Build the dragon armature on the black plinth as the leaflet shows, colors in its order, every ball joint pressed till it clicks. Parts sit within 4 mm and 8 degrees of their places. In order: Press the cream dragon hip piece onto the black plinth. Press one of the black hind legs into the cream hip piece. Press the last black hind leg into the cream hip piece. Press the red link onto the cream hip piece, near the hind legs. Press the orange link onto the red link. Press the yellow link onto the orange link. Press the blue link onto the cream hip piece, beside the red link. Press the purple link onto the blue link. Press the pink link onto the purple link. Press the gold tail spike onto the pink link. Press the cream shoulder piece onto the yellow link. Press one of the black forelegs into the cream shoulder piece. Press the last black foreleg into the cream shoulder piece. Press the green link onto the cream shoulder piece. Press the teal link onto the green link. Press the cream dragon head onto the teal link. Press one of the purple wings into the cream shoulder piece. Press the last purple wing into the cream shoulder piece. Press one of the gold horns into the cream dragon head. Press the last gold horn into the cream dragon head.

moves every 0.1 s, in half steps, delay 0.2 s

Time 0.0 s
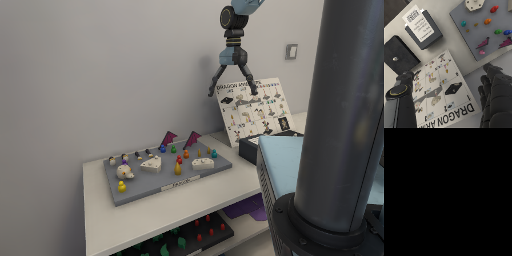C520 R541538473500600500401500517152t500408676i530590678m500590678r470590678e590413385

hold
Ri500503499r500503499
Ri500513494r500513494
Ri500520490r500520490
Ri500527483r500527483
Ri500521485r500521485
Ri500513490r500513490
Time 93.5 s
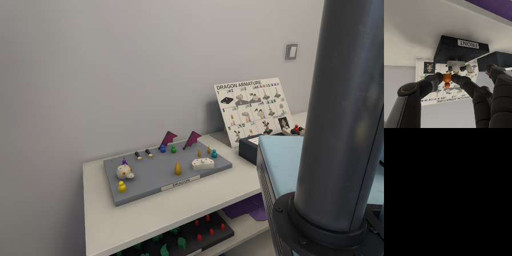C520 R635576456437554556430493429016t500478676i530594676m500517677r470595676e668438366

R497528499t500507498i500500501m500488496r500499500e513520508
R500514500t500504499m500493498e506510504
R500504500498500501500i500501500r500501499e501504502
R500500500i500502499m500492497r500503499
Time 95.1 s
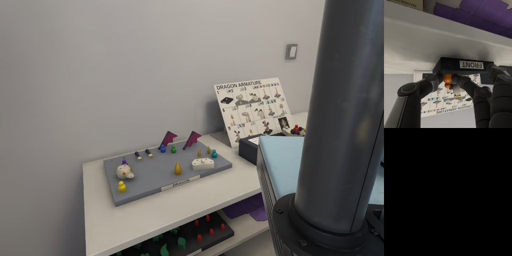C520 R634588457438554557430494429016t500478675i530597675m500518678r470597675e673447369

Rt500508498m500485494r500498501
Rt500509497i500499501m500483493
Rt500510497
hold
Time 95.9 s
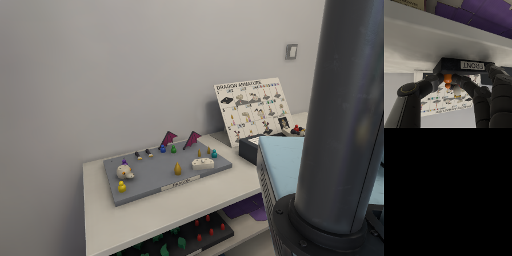C520 R634589457438553557430495429015t500479674i530595677m500518678r470595676e673447369

R497508497t500507498m500487495
Rt500503499m500496498
R497508499t500500499m500501500
Rt500499500
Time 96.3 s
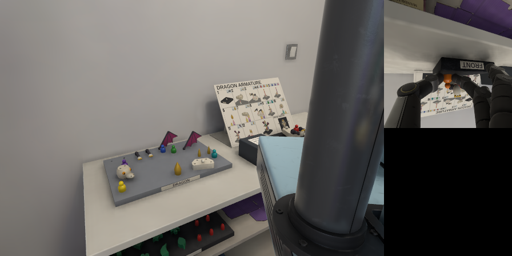C520 R634588457438554557430494429016t500478675i530595677m500518678r470595676e673447369

Rm500501500
hold
Rt500497501m500502500
Rt500492501i500510495m500508500r500510495
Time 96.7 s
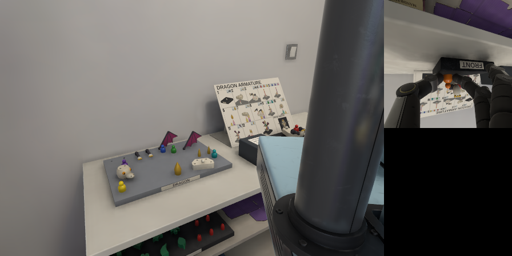C520 R634589457438554556430493429019t500478674i530595677m500520678r470595676e673447369

Rt500489502i500517491r500519490
Rt500488502i500520487m500505500r500522486
Rt500487503i500518487
Rt500486503i500513490r500510492
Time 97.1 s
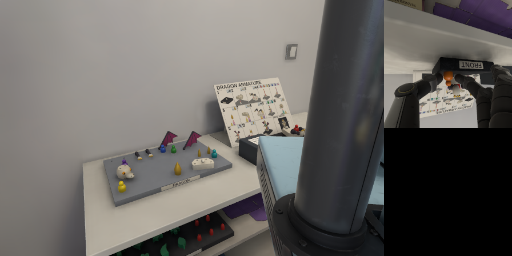C520 R634589457437554556430493429029t500475674i530610668m500527678r470612667e673446369

R503506501t500485503i500508493r500508494
R508500497t500484503i500504497r500506495
R514494493t500483503i500502498
R517486488t500495502i500501499
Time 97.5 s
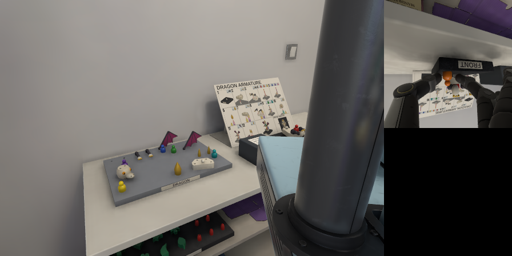C520 R634589456437554556430493429037t500468675i530623658m500528678r470623658e672446369

R519480481t500506500
R521480480t500510499i500504496
R521482480t500508499i500505496
R516486484
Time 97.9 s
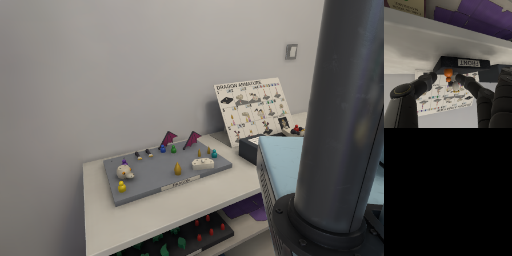C520 R638585453438555556430492429039t500465677i530620661m500528678r470625657e672443366

R511490490
Ri500501499
hold
hold
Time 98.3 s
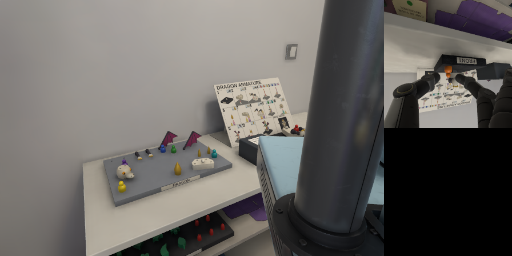C520 R640583451438555556430492429035t500470676i530625657m500528678r470625657e671441364

hold
R499500498
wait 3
R501490502496492495500t500502499m500498499
R499480504490482491500t500506499i500497502m500492498r500497502
R498478507485474486500t500502500i500499500m500498500r500500501
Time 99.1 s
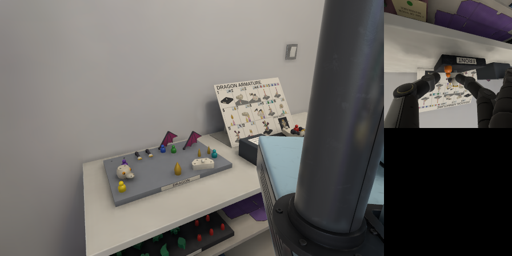C520 R640583451437555554431492428034t500470676i530625657m500527678r470625657e670440365

R496486508483472482500t500505499i500498502m500493499r500498502
R498488507483470481500t500499500i500502498m500503501r500502499
R496488508484468478500m500503501
R496488508484468478500
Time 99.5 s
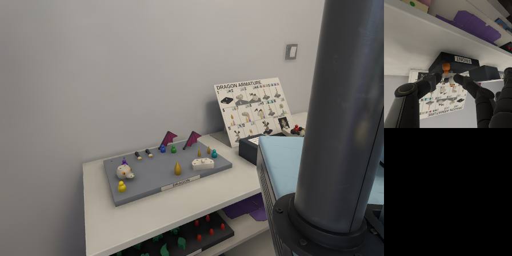C520 R640579451435567536445492417025t500474675i530623658m500522677r470623658e659434373

R494490508486470477500
R494492508486470477500
R492492509488468477500
R492494509490468476500
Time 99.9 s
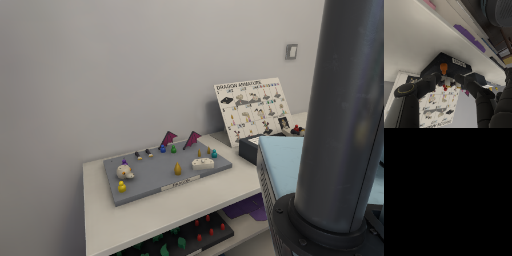C520 R639577452441579516462490408030t500472675i530624657m500525678r470625657e646430381

R492494509492468475500
R492494509493470475500
R491494511493470475500
R491496510495468474500
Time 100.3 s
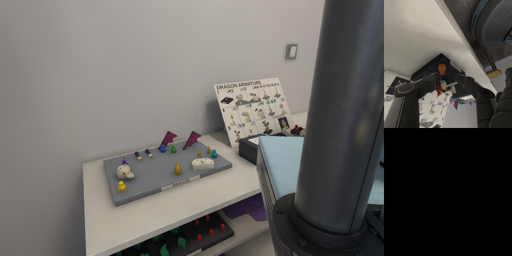C520 R638577454453588500481490402030t500472675i530624657m500525678r470625657e635428387

R488498508495468474500
R488500508497468473500
R488500508500470475500
R488500508502470474500e448486509
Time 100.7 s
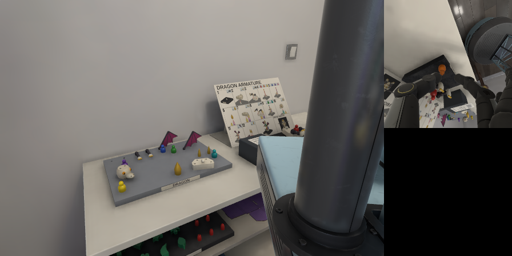C520 R637576455470595489501489401030t500472675i530624657m500525678r470625657e623426391

R489500506504468473500
R490500508504468473500
R488502508504470475500
R484504510505474479500
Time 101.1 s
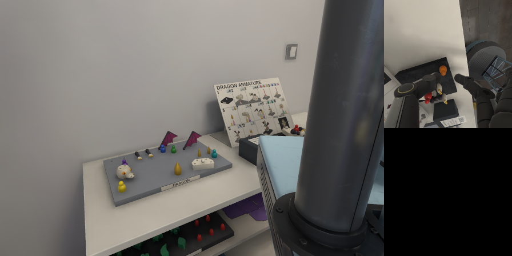C520 R635576457490599487521490403030t500472675i530624657m500525678r470625657e613423393

R486506509505480484500
R490504508503488490500
hold
hold
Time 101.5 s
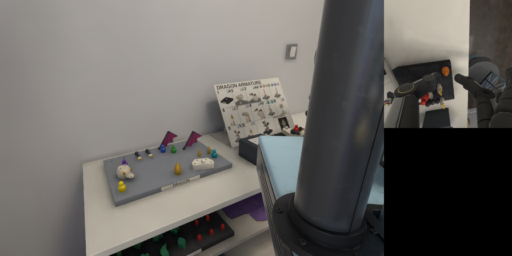C520 R633577459503599490534490407030t500472675i530624657m500525678r470625657e605422393

hold
hold
R497512497
R496524493
R496532495499500498500
